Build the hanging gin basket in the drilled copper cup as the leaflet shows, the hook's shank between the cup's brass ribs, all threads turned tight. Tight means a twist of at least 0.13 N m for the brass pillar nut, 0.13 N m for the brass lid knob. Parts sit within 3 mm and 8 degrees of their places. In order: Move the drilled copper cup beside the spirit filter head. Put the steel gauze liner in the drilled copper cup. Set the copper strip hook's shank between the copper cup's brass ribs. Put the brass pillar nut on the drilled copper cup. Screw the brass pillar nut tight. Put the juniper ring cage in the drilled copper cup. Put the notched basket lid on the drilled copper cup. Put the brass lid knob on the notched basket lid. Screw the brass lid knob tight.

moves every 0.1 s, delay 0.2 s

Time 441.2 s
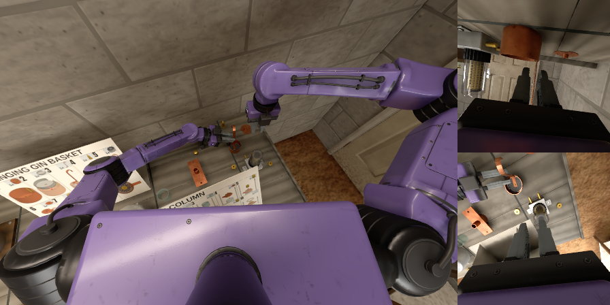C566 R528619327500600500599500515020e605549298 L508670347589543514485500599017e408612282 E498566

L477478497
L482481498
L490487498
hold
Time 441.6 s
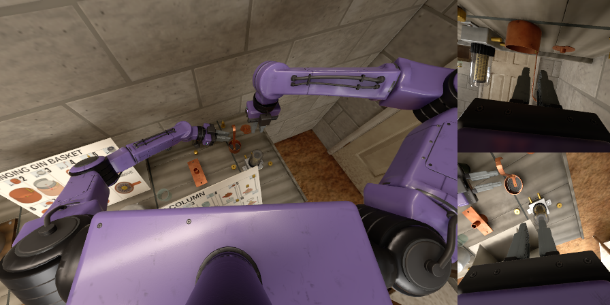C566 R528619327500600500599500515020e606549299 L501665346589543514484500599017e402609280 E498566

hold
hold
hold
R501495505501501500515 L498493500500500501500
R503492512502502499500 L495487498500500503500
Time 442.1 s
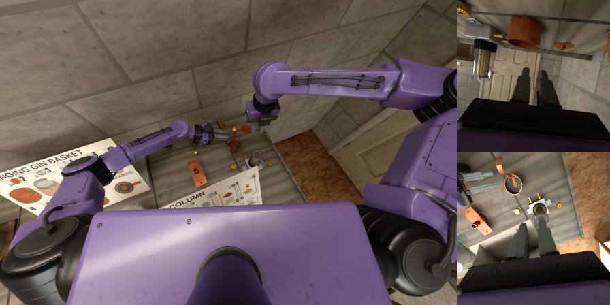C566 R528619327500600500599500515020e605549298 L500662345589543514485500599017e399607279 E498566

R506498531504505499500e495502504 L484479494499500509500
R509510548505508498500e491509509 L472476488498500516500
R508524562507511498500e484515515 L461475484497500523500
R505534569509513497500e478519519 L454478482496500527500e469438500
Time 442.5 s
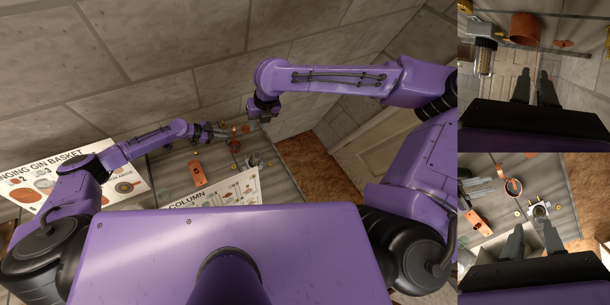C566 R529618330501600501599499513035e605548299 L498660345588545514485500599017e397604280 E498566

R499540570510514497500e470522522 L450480480495500529500e474442496
R492544567512515497500e463523524 L448480480495500530500
R480547560513515498500e457526524 L447480479495500530500
R468548552514515498500 L446479479495500531500
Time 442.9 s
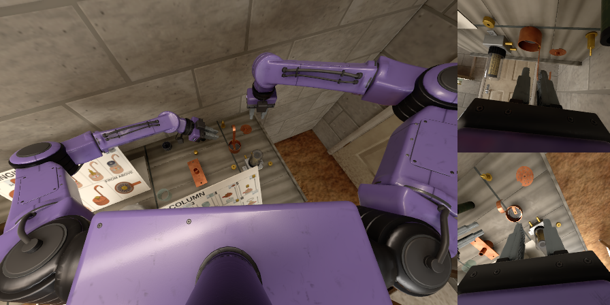C566 R530626349504600508600496501035e599553304 L486652340574566512485499599017e387586280 E498566

R455548541514515499500 L446479479495500531500
R445547531513515499500 L446479480495500531500
R437544520513514500500e430528513 L445478480495500531500
R433542512513513500500e430530506 L445478479495500531500
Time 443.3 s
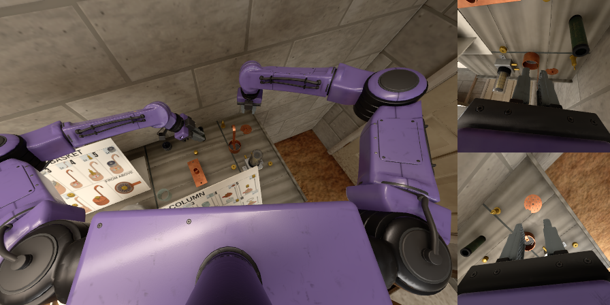C566 R523640366509598519599494484035e584561311 L470646333551586508484500599017e382573277 E498566

R434542506512512501500 L446479479495500531500
R440542503510510501500 L449483480496501529500
R455538504508507501500 L460494484496501523500
R473532504505504501500 L473504490497501516500
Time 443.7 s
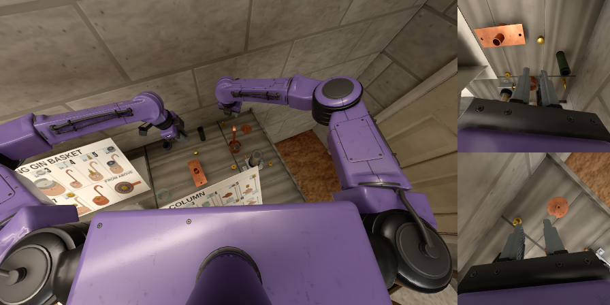C566 R504653372513595529595496469035e563570314 L454639327522598504484500599017e380564273 E498566

R487521504 L486508495
L494506498499500505500
hold
hold
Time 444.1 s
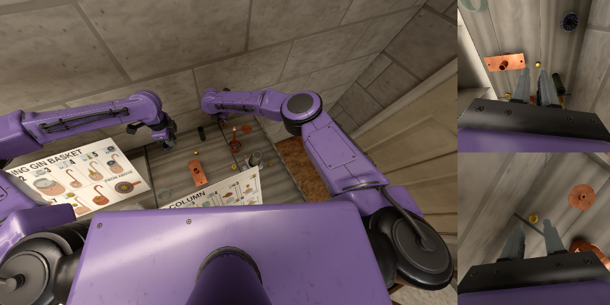C566 R493664373515593534593499463035e549578312 L444638323502600500485500599017e380560273 E498566

hold
hold
R500507502
R501514504
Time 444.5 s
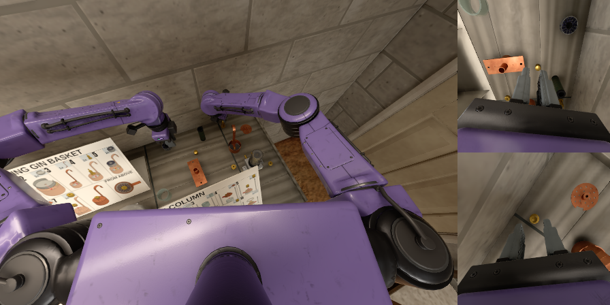C566 R493665373514593535593500463035e548578311 L443639323500600500485500599017e380560273 E498566

R502522506
R502525508
R502521508
R502516506
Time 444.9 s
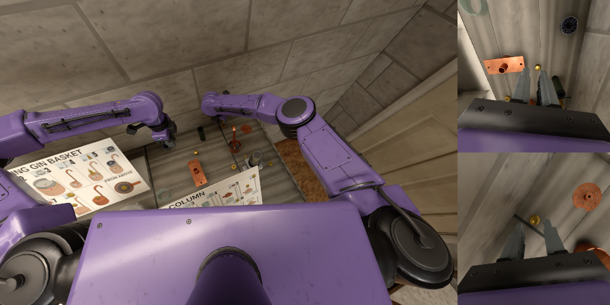C566 R493668374514593535593500463035e546581310 L443639323500600500485500599017e380560273 E498566

hold
R501504501
hold
hold
